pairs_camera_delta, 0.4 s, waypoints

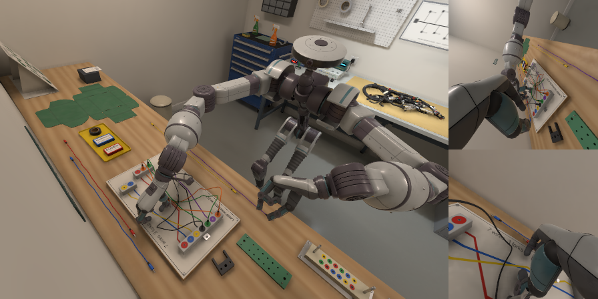R -275 259 795, -12 74 66, -67 43 -60, 22, tips 23 27 133, 25 84 135, 9 55 93. L 133 191 637, -57 79 22, 71 61 -36, 10, tips 22 -36 153, 23 -79 155, 8 -54 93. Base. Camera 777, 11 -73 -67

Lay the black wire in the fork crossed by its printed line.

R: position x=+7 y=-2 z=+0 rotation rx=-0.9 ry=-0.8 rz=+1.4 grip=+2 thumb thumb_x=+3 thumb_y=-1 thumb_z=+0 index index_x=+0 index_y=+0 index_z=+0 middle middle_x=+0 middle_y=-1 middle_z=+0 | L: position x=+1 y=-1 z=+0 rotation rx=+0.2 ry=-0.1 rz=+0.1 grip=+1 thumb thumb_x=+0 thumb_y=+0 thumb_z=+0 index index_x=+0 index_y=+0 index_z=+0 middle middle_x=+0 middle_y=+0 middle_z=-1 | base forward=+0 left=+0 turn_left=+0.0
